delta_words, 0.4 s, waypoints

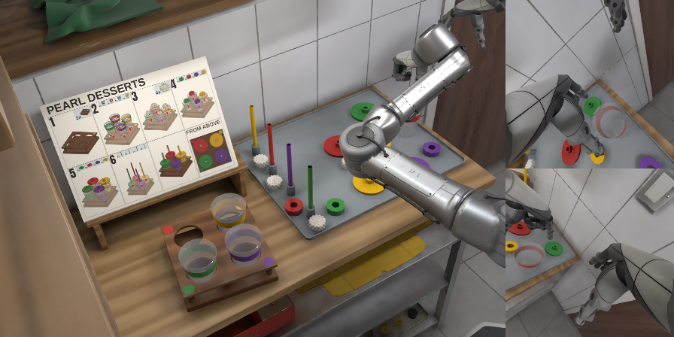R 535 866 1422, 0 100 0, -80 0 60, 104, tips 9 -10 133, 25 112 135, 6 113 135, -11 113 131. L 371 937 1311, -1 100 -1, 34 0 -94, 68, tips 9 7 133, 17 -109 135, 7 -47 80, -11 -43 71. Base. Camera 1112, -5 68 73, 100 8 0

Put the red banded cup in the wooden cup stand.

R left 1 near 1m500500500r500500500 L right 13 down 29 away 9 cw 1 close 1t500500500m500500500r500500499 B500500500
